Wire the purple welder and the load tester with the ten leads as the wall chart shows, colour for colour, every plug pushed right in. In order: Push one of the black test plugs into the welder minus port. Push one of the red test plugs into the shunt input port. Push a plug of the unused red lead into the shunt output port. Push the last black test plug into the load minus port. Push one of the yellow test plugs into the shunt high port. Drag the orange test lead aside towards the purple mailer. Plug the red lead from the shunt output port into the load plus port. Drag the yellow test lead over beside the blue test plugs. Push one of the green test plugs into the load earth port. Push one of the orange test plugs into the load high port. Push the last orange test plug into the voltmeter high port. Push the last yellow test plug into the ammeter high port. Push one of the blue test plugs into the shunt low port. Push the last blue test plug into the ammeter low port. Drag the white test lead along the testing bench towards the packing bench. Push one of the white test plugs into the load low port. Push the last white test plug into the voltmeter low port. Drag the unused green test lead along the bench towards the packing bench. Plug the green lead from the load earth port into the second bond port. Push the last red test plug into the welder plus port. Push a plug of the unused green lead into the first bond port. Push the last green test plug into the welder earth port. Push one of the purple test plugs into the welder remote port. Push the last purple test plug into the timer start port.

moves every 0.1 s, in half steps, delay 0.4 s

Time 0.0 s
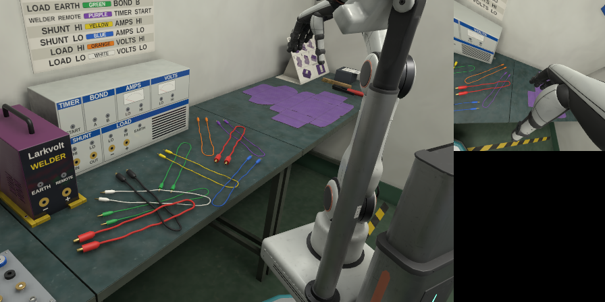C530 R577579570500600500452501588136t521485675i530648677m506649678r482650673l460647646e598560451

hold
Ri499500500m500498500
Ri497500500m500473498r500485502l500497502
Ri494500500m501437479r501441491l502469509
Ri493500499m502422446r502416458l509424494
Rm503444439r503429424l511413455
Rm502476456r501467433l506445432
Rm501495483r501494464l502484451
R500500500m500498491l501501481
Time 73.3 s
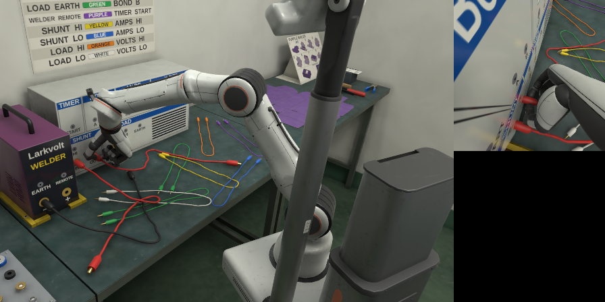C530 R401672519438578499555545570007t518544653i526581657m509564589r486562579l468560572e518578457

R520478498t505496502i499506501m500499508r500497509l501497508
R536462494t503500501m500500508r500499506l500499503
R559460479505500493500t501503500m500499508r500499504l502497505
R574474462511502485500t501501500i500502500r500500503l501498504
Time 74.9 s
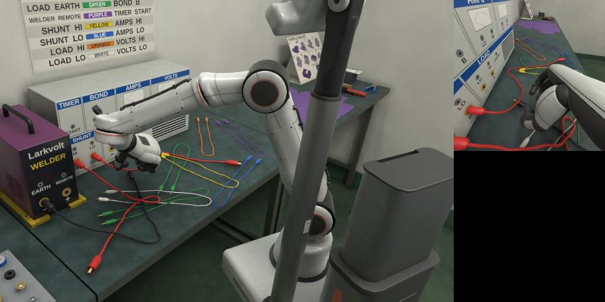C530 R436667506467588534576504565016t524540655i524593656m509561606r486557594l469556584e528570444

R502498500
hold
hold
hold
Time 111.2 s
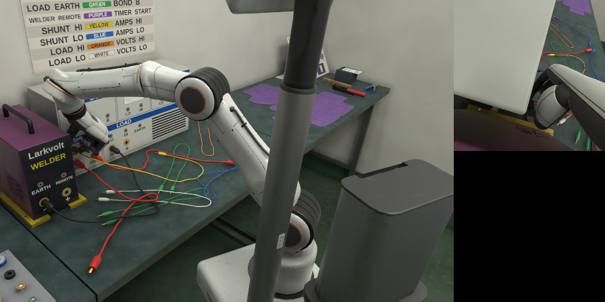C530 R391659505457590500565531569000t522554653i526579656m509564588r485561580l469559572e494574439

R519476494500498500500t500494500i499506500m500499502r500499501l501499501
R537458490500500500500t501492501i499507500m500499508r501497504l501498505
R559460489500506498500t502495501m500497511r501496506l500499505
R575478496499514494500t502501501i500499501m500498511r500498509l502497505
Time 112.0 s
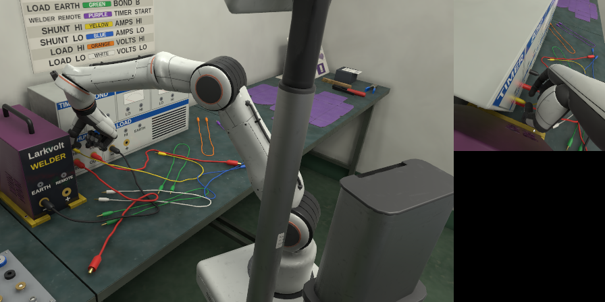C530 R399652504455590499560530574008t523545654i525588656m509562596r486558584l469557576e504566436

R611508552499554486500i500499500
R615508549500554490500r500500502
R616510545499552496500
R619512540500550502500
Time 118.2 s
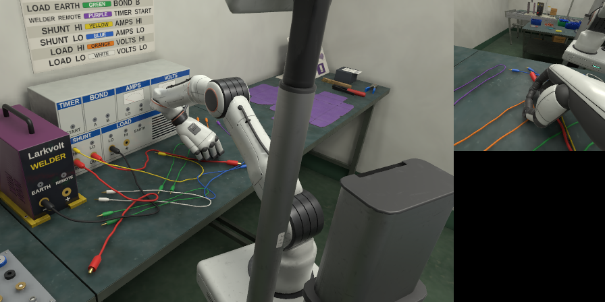C530 R502680557532588534572500431000t526557655i527573657m509562590r486559580l469559573e508590477

R524426458498490500500i503485490
R534422458498488500500
R543424464500488498500
R558432475500488498500
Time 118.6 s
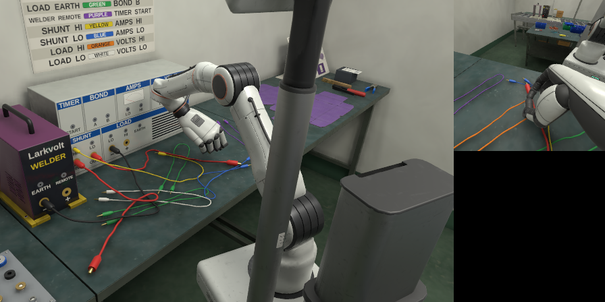C530 R504667550530588537577501436000t525557655i527573657m509564589r486561579l469560572e513577467

R577442487500488498500
R591462505500488498500
R595486524500488498500
R596512537500488498500
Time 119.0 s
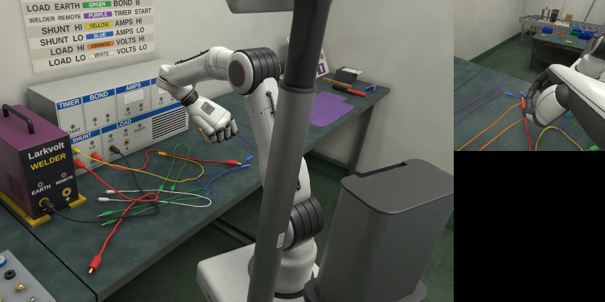C530 R511651542525588540583501445000t526557655i528573657m509564589r486561579l469560572e522564454

R591530544500488498500
R586542547500488498500
R577550545500488498500
R575556543502486498500
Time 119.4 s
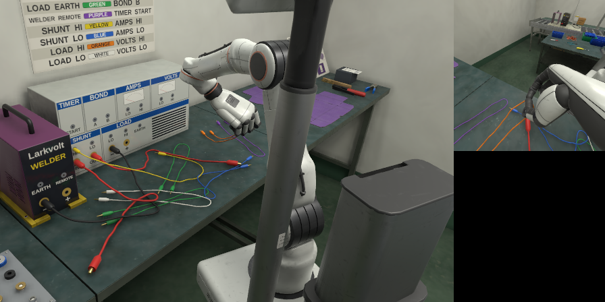C530 R530645544521588542589501454000t526557655i528573657m509564589r486561579l469560572e533557445

R570558540502486498500
R568558539502488500500
R563558536502488500500
R558558532502488500500
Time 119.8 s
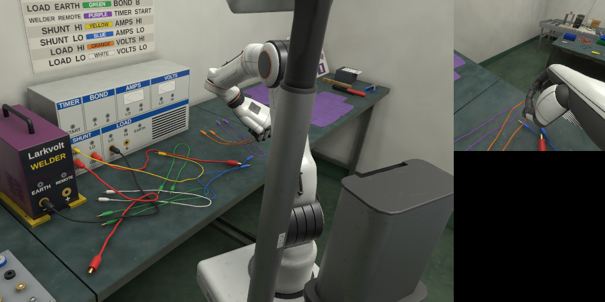C530 R548655554517589543593500462000t526557655i528573657m509564589r486561579l469560572e537557447

R553554529502488500500
R551550528502490500500
R547548527500492500500
R542544522500492498500
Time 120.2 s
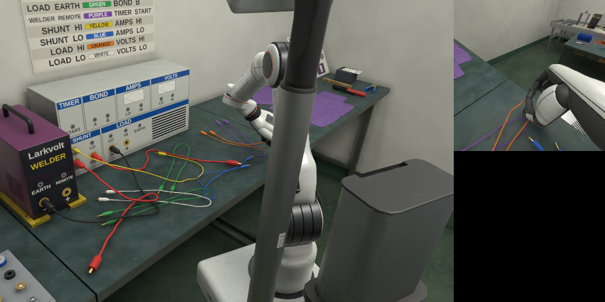C530 R561668563513589545596500472000t526557655i528573657m509564589r486561579l469560572e540559453

R537538519502492498500
R527528513502494500500
R514512507
hold
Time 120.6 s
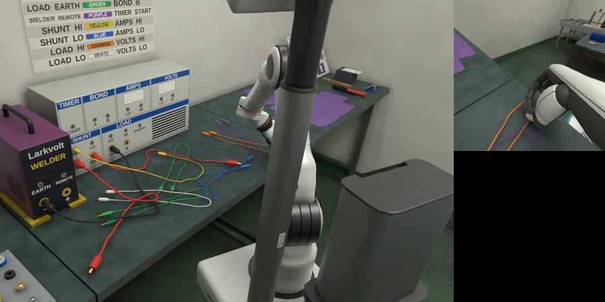C530 R571679569509589545598501479000t526557655i528573657m509564589r486561579l469560572e543562460

hold
R502504500
R502506500t500509494i501492493m500499504r500499502l501499502
Rt499496498i499505497m500497510r500497509l502497507
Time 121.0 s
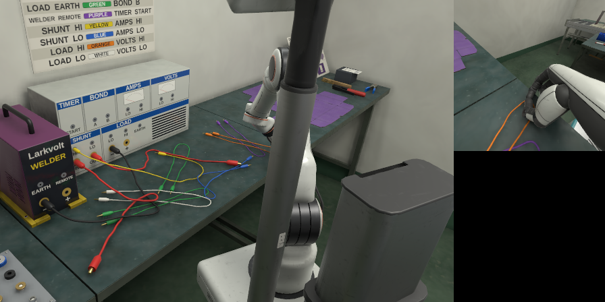C530 R576683571508588546599501483000t526557655i528573657m509564589r486561579l469560572e545564463

Rt498488500i498514499m500500511r500498508l501497510
Rt498486501i497516500m500500509l501498509
R500498498t498485503i497514502m500500504r500500503l500499505
R500476498t498489503i497509502m500500503r500500503
R500448500t499492502i498506502m500500503r500500503l500499502
R498422500500502500500t500499500i500499500r500500503
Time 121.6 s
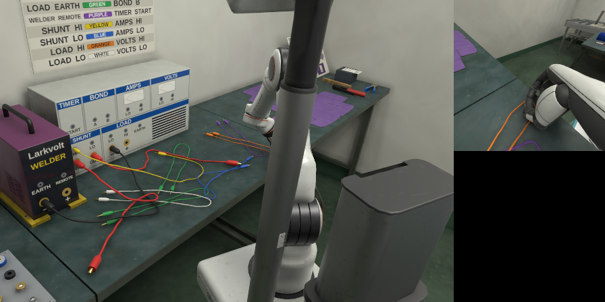C530 R576684572508588546598500483000t526555652i527578654m509562598r486558587l470557578e545564464

R493416497500506500500i500499499m500500502r500500503
R473434487500516500500t500501499i500500499m500500502r500499502
R448462478500528500500r500499502
R423484467500538500500
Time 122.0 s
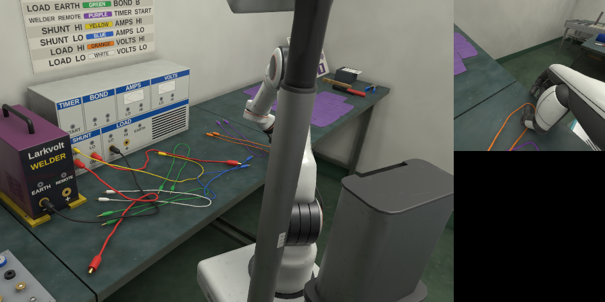C530 R576678571508588546598500483017t524540656i524593657m509562603r486558590l470556584e546563461

R409496456498544502500
R399498450499548504500
R397496451499550504500
R400492456497552505500
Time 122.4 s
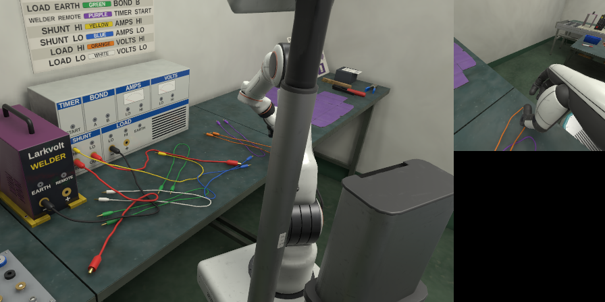C530 R570664569513588545596501471016t524540654i524593656m509562606r486557593l470555585e543560456

R403492459497552505500
R406498461497552503500
R412506460498552498500
R409516458497552497500
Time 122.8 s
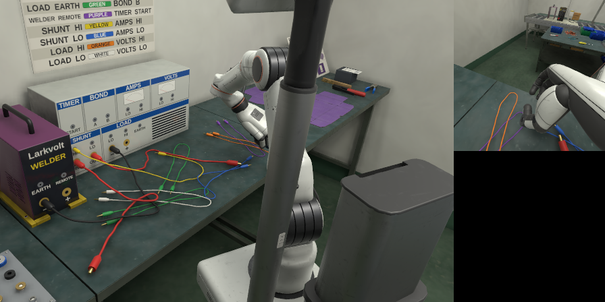C530 R550663559526588539580502440016t524540654i524594656m509562606r486557594l470555585e534565462

R413526459499548496500
R432540468499538496500
R454550475500526498500
R479546486500514500500
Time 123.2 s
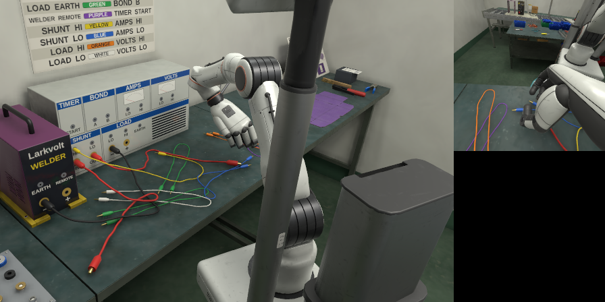C530 R530662549538589525551502414016t524540654i524594656m509562606r486557594l470555585e525574471

R497534495500506502500
R504520499
hold
hold
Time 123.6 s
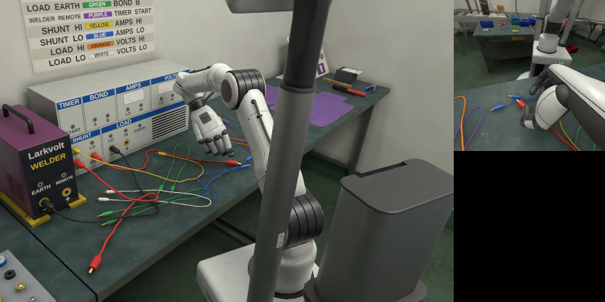C530 R515669542547588512525500403016t524540654i524594656m509562606r486557594l470555585e518585478

hold
hold
hold
hold
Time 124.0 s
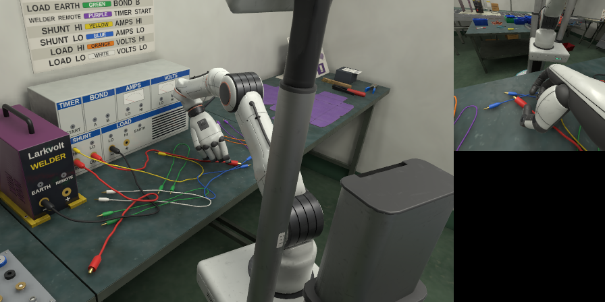C530 R514674541547588511522500402016t524540654i524594656m509562606r486557594l470555585e517586479

R513506505498510500500
R523512511498520500500
R530516514500526500500
R527516511500524500500
R518524506500514500500
R507532505
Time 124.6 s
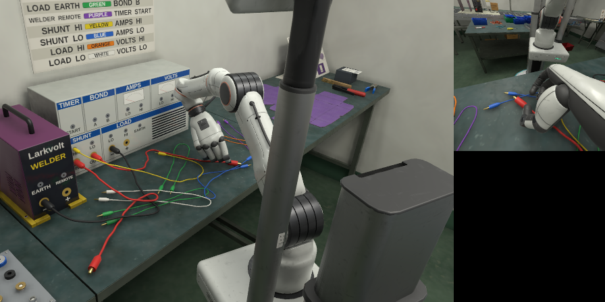C530 R515675542547588509519500402016t524540654i524594656m509562606r486557594l470555585e518587480

R500522510
R502510518
R502502510
R501504496
